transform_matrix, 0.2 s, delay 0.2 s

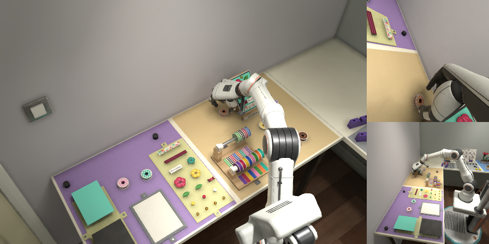R 763 -206 867, 20 -21 -96, 78 62 2, 33, tips 21 29 177, 21 104 178, 9 62 105, -14 57 94, -30 55 85. Base. Camera -205 461 2147, 58 -27 -77, -43 -90 0
matrix: -0.590 0.782 0.200 0.763 0.752 0.623 -0.214 -0.206 -0.292 0.024 -0.956 0.867; gripper: 0.033; thumb: 0.021 0.029 0.177; index: 0.021 0.104 0.178; middle: 0.009 0.062 0.105; ring: -0.014 0.057 0.094; little: -0.030 0.055 0.085
base: 0.000 0.000 0.000

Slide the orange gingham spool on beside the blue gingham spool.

matrix: -0.589 0.768 0.251 0.772 0.709 0.640 -0.294 -0.218 -0.387 0.005 -0.922 0.860; gripper: 0.032; little: -0.030 0.056 0.084
